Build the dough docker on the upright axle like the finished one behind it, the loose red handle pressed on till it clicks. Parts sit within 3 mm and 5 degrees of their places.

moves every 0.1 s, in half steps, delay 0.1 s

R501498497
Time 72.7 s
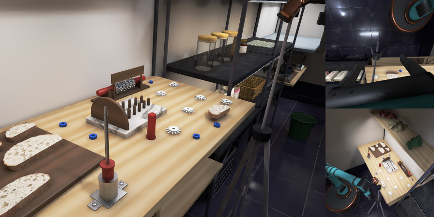C525 R632534456500600500460500408110

E497509
E488532
E476565
E464600
E454626
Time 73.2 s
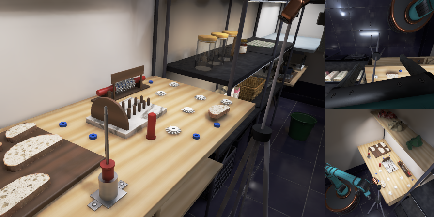C525 R632534456500600500460500408110

E449641
E449640
E455625
E465596
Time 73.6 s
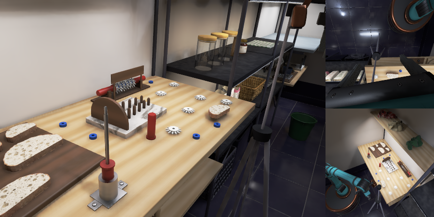C525 R632534456500600500460500408110

E479559
hold
hold
hold
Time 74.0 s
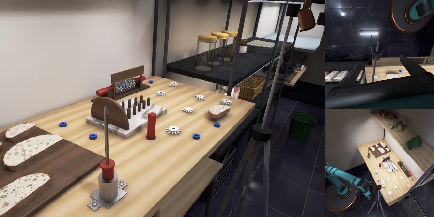C525 R632534456500600500460500408110

hold
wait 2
R479504483499510498500
R456512469498520494462
R427522450496530491500
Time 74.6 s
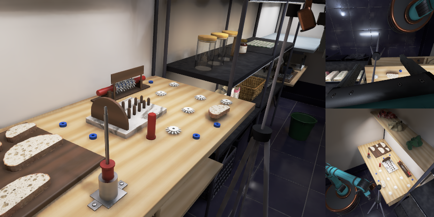C525 R632534456500600500459500409110

R412528439494538487500
R401532433490542487500
R398534432490544488500
R395534431490544490500
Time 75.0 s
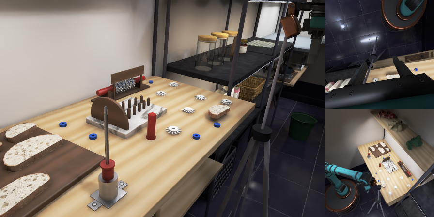C525 R615540446508600494438500421072

R394532430489544491500
R393532429489546491500
R392534429490546493500
R389534427489546494500
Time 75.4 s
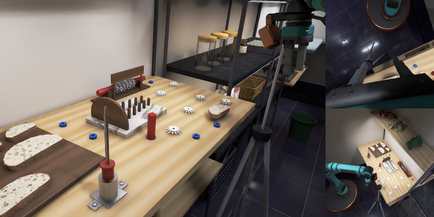C525 R599545435511598487422500438072

R388534426489546498500
R389534428488546497500
R390534430486546497500
R389532428484546498500
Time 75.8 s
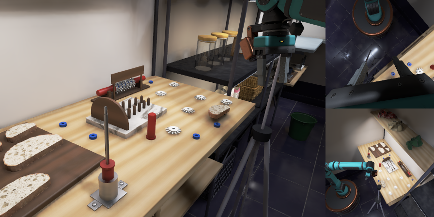C525 R577552422509597476406501465072

R389532429484546499500
R390532430484544500500
R393532431482544501500
R393530435480542502500
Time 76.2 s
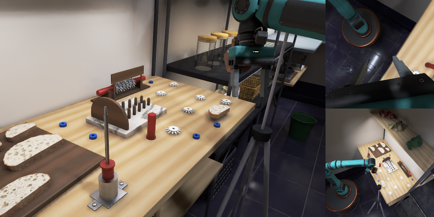C525 R560558411505594467401501488072

R397528436480540503500
R412522447482534504500
R433518458486528503500
R461508474492518503500
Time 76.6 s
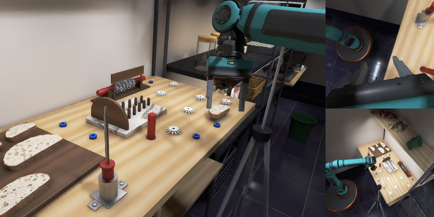C525 R543563401496590457401501512072

R482502489
hold
hold
hold
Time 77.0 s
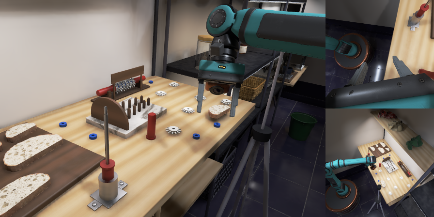C525 R537565398491588454402500520072

hold
hold
hold
R503496495
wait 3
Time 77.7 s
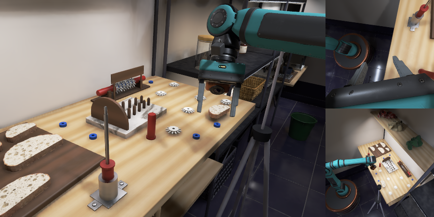C525 R538564397491588454402500519072

hold
B503498500
B511492500
B523483500
B534473500
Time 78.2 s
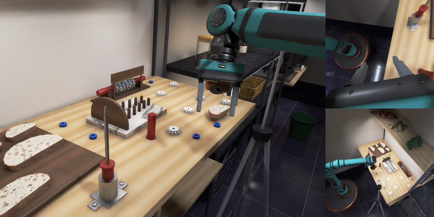C525 R537564399491589454402500519072

B543467500
R502498502 B548463500
B550463500
B547464500
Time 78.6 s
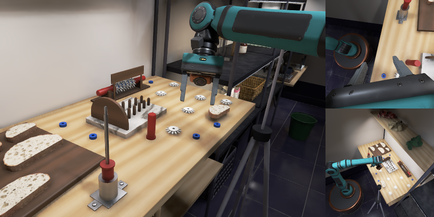C525 R525565420491588454402500519072

B541469500
B532475500
B521484499
B509493499
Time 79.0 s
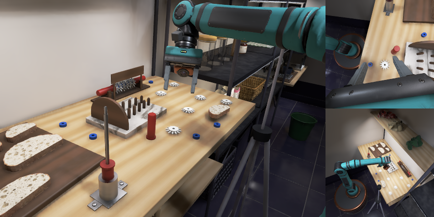C525 R516565437491588454402500519072

hold
hold
hold
hold
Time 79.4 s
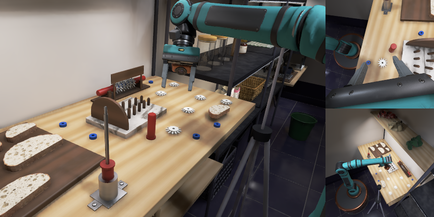C525 R515564439491588454402500520072

hold
hold
R502518498
R502542498
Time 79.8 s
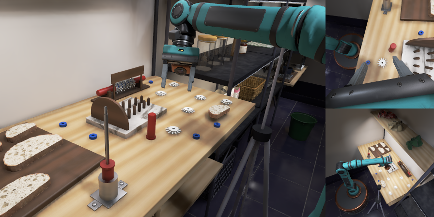C525 R515565439491588454402500520072

R504570497
R504586497500498500500
R505594497
R504594497
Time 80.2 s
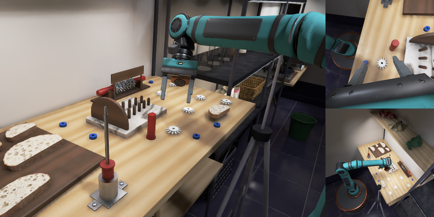C525 R515577439491588454402500519072

R504578497
R504558497
R504532497
hold
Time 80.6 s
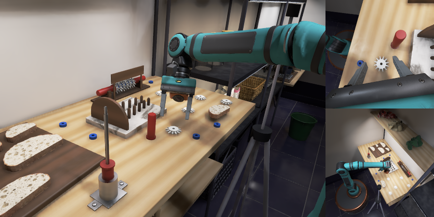C525 R515590439491588454402500519072

hold
hold
R500516498
R500532500
R502548500
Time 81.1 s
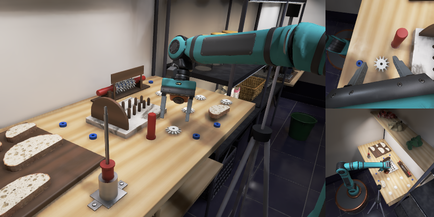C525 R515592439491588454402500519072

R502546500
R502538498
R502524498
R502512498
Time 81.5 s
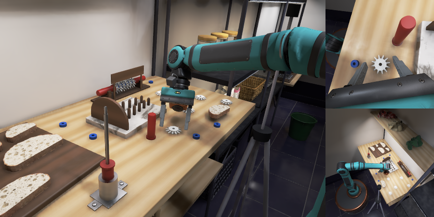C525 R515600439491588454402500519072

R502504498
hold
R500498498500500502460
R500498498500500502460
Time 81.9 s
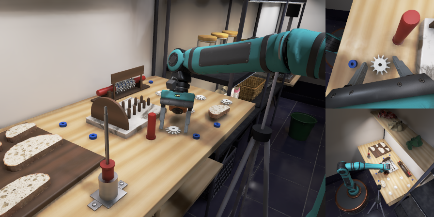C525 R515602439491588454402500519072

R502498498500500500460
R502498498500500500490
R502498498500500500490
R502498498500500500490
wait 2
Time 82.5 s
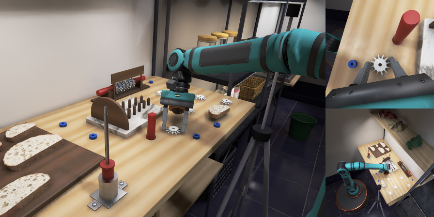C525 R515602439491588454402500519055

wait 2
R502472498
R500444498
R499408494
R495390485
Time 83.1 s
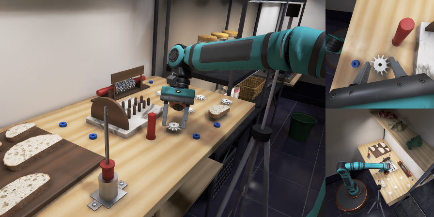C525 R515594439491588454402500519055

R485384466
R476388448500498500500
R466398429
R460406418500496500500
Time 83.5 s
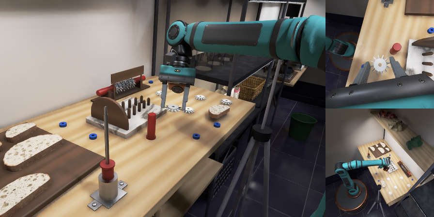C525 R512577433492589454402500518055

R457410412
R456414410498496502500
R454418408498496502500
R454422404498496502500
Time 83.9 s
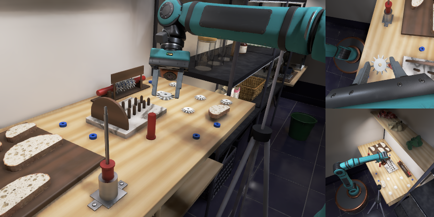C525 R505562419493589454401500516055

R452428402498496500500
R450434398498496500500
R448442396
R447450392498496500500
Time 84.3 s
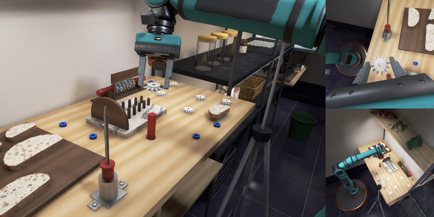C525 R495549399494589454401500513055

R445456390
R443464388498496500500
R444472390
R447480393498496502500
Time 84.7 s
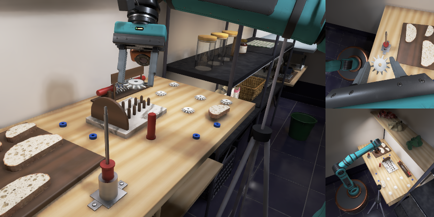C525 R485542381495589454401500511055

R453494407
R459506422
R468518439
R475522454500500500500
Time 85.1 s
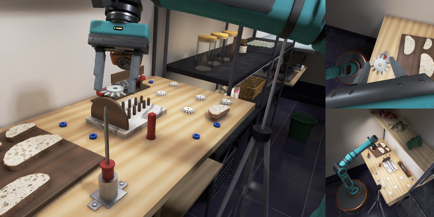C525 R477543366495588453400500510055

R487518471
hold
hold
R502498500
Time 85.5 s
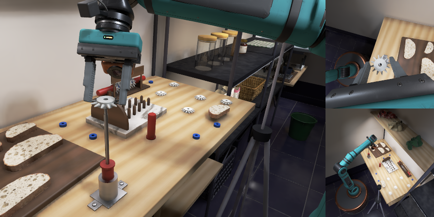C525 R476545362496588454400500510055

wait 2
R500502500
R500506502
R500510502
R500510502
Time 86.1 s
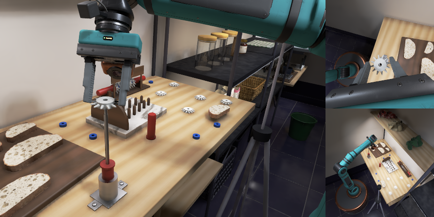C525 R475546362495588454400500510055

R502510500
R502510500
R504510500
R502510500
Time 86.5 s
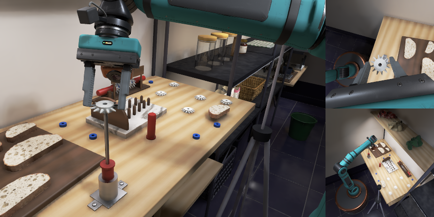C525 R475548362495588454400500510055

R502510500
R502510500
hold
hold
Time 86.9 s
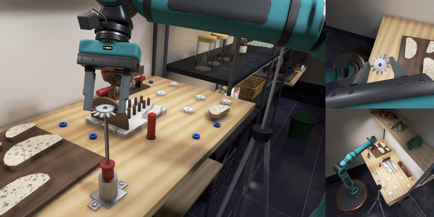C525 R475550362495588454400500510055

hold
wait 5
R502526502
R502556502
R504588500
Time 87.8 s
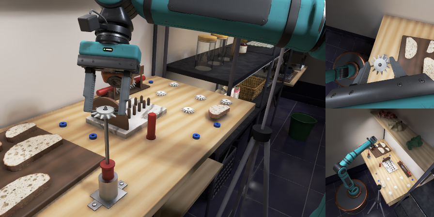C525 R475551362495588454400500510055

R502600500
R504604500
R502598500
R502578500
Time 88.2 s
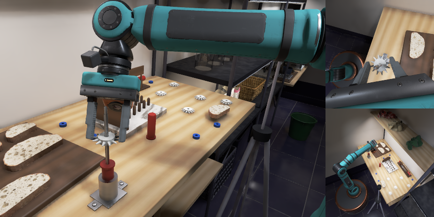C525 R475568363495588453400500510055

R502552500
R502526502
R502508502500500500515
hold
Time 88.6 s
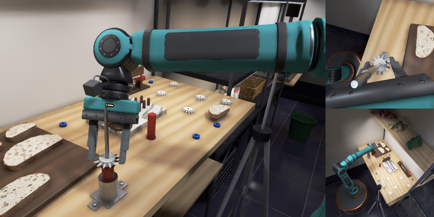C525 R475579363495588453400500510055

R502498500
hold
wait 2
R504482520
R508464541500500500472
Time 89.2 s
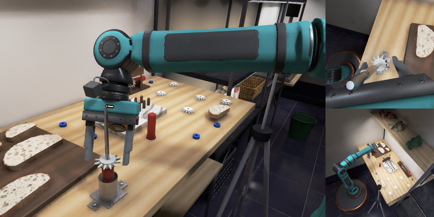C525 R475579363496588453400500510070

R517444571
R526438586
R548450596
R568466596
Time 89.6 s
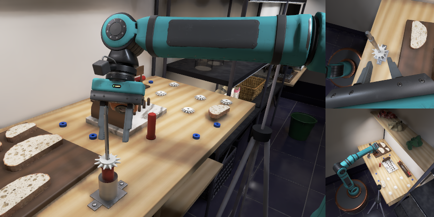C525 R478571375495588453400500510042

R586482594
R593492589
R597502589
R597512587
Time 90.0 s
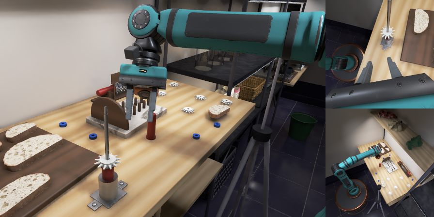C525 R492568391495588453400500510042

R595522587
R593532585
R591542583
R589550582
